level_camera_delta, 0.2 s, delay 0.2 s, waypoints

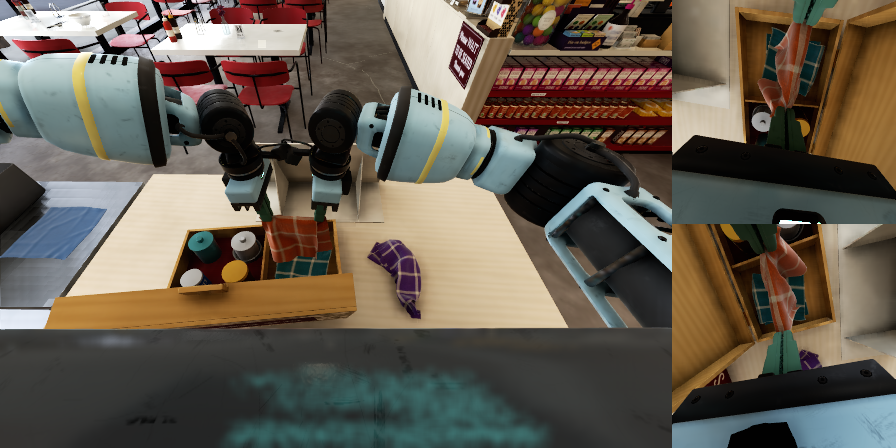R -35 394 339, -17 99 -1, -3 1 100, 2. L -147 395 340, 7 100 1, -4 1 -100, 2. Base. Head 0 52. Camera 623, 0 78 62, 100 0 0

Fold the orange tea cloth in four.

R501500502500501500499 L500500502500500500498 B500501500 E499500
